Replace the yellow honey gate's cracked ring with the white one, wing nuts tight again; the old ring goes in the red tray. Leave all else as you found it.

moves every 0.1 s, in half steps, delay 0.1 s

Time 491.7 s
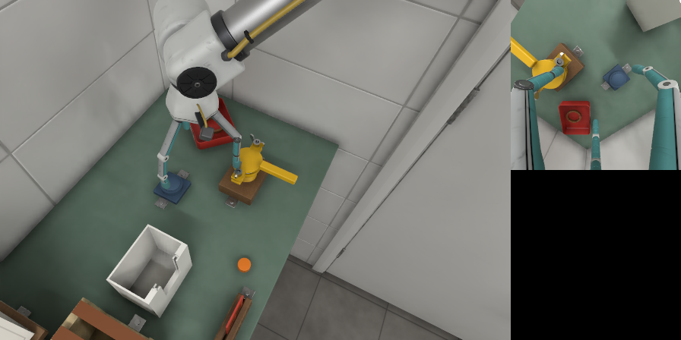C556 R481647353499600500401499516153t500422701i574542700m426543700e555518343

R528498477t500487497
R525500473t500485496
R523500475t500482496
Rt500479495
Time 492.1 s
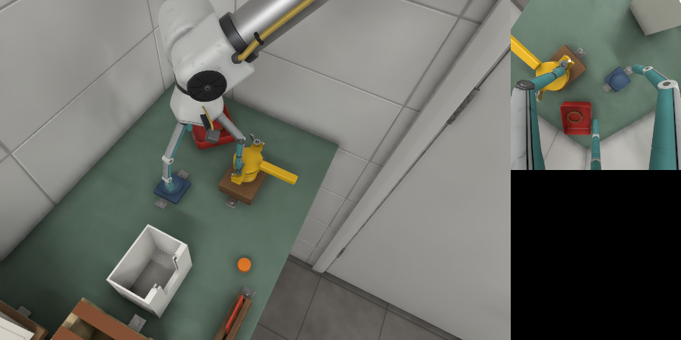C556 R483646352499600501401499514150t500426701i574542700m426543700e557517343

Rt500476494
Rt500473494
Rt500471493
Rt500469492
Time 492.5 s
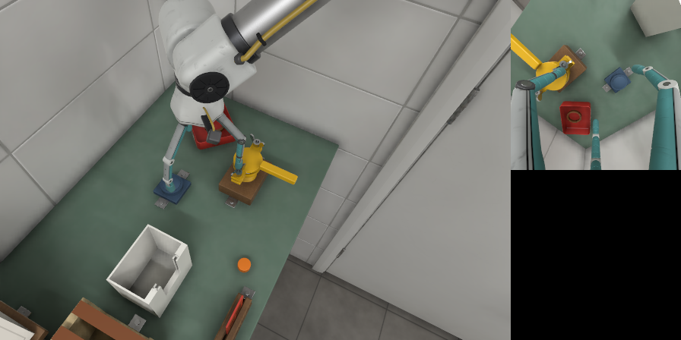C556 R482646352499600501401499513151t500425702i574542700m426543700e557516343

Rt500469491
R522502479t500469491
hold
hold
R515502490
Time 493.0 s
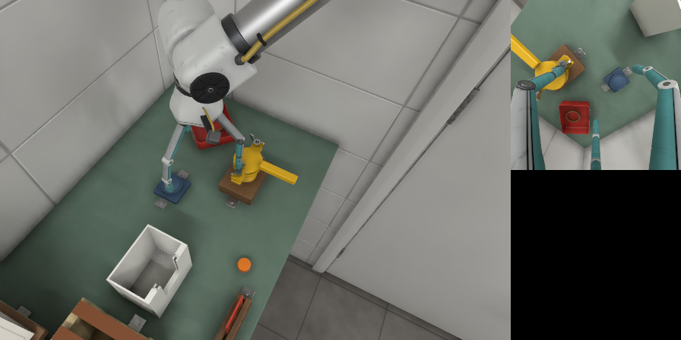C556 R482646352498600502401498512152t500423702i574542700m426543700e557516343

R506502499
R497500506
R495496513
R499478512
